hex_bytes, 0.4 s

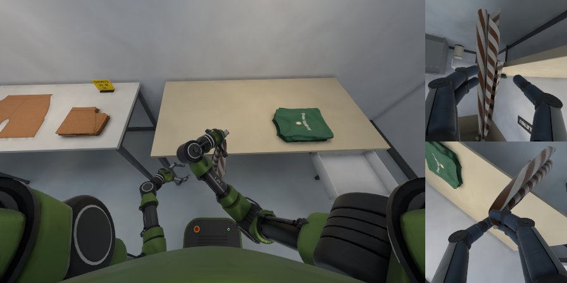R 42 583 387, 30 79 53, -73 55 -41, 0, tips 0 -8 143, 12 -2 144, -12 3 146. L -168 854 330, 78 50 37, -43 0 90, 59, tips 0 39 146, 12 -37 147, -12 -37 147. Base. Head 0 57. Camera 1714, 0 84 54, 100 0 0

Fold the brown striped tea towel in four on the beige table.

7F58077FB84D8017E7FFF8008008008008008008008008008058007F47F08027F7873800800800800800800800800800800800800800800
